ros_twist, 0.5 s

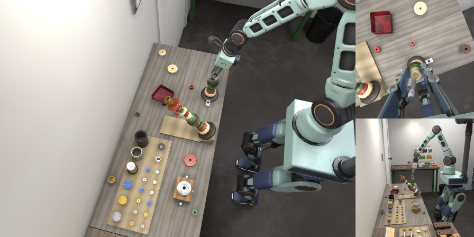R 424 -197 172, 21 -3 -98, -13 -99 0, 32. Base. Camera 443 466 1077, 9 -42 -91, -97 -23 1

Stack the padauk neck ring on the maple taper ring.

twist: {linear: {x: 0.008, y: -0.002, z: -0.001}, angular: {x: 0.00, y: 0.01, z: -0.02}}
gripper: {position: 0.045}
cmd_vel: {linear: {x: 0.000, y: 0.000}, angular: {z: 0.000}}
